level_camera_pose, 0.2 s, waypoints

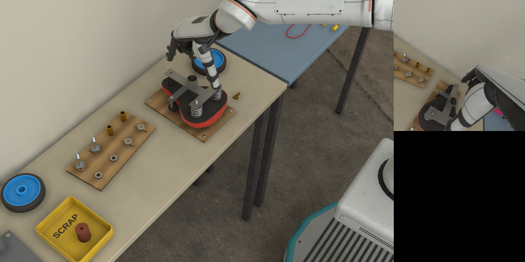R -9 979 996, 1 100 -1, -75 1 66, 100, tips 22 -16 175, 22 149 176, 8 62 106, -14 57 94, -31 55 85. Base. Camera 1146, 0 78 62, 100 0 0
R498745499501600499425501566100t500500500i500500500m500500500r500500500l500500500 B500500500

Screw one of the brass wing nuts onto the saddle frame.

R504745502501600499425501566078t500517502i500489502m500500499r500501499
